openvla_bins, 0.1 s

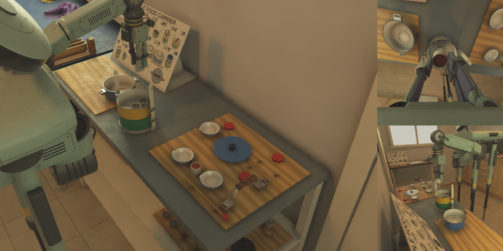R -183 -229 1411, 1 78 63, 71 44 -55, 33. Base. Camera 1742, 0 -78 -63

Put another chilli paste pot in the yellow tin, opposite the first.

128 135 134 128 128 128 63 128 128 128
